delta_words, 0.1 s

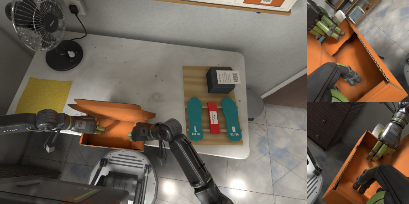R -46 755 103, -2 100 0, -100 -2 10, 42, tips 15 18 124, 24 76 125, 6 76 125, -10 40 66, -21 39 60. L -277 792 151, 4 99 13, -99 3 10, 71, tips 15 -4 124, 23 -89 126, 7 -91 125, -10 -40 66, -21 -39 59. Base. Camera 809, 1 94 35, 100 -1 0

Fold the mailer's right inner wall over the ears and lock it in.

R right 7 down 13 tipaway 0 close 1t500500500i500500500m500501500r500500499l500500500 L left 4 down 11 near 1 tipleft 2 close 1t500499500i502500500m500500500r500500499l499500499 B500500500
